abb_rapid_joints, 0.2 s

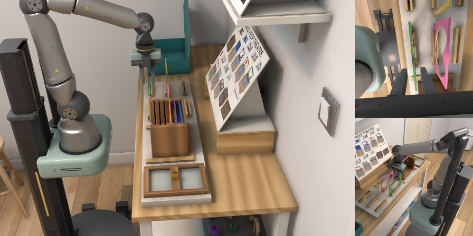R joints 5 -15 21 128 6 66 -78, 311 99 178, 0 0 -100, 100 1 0, 26. Torso joints 408. Camera 374 -1285 871, 3 85 -53, 100 -5 -3
MoveAbsJ [4.9,-15.1,20.8,128.5,5.8,65.7,-77.6], vmax, fine, tool0;
g_MoveTo 25.7;
Set_torso [408.3];

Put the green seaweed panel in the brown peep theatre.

MoveAbsJ [4.8,-14.1,21.0,130.3,5.7,63.0,-77.4], vmax, fine, tool0;
